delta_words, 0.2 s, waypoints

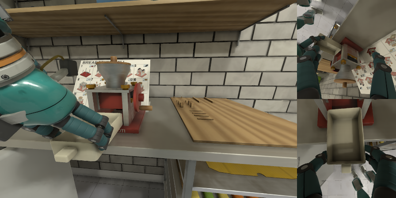R -138 125 177, 4 85 53, 100 1 -9, 84, tips 0 -53 145, 12 48 147, -12 49 146. L -299 -10 260, 37 91 21, -51 1 86, 126, tips 0 75 146, 12 -74 146, -12 -74 147. Base. Head -20 14. Camera 184, 0 24 97, 100 0 0

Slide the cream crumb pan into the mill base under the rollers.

R away 5 tipaway 0 close 14t500524499i500480499m500479499 L right 0t500500500i500500500m500500500 B500500500
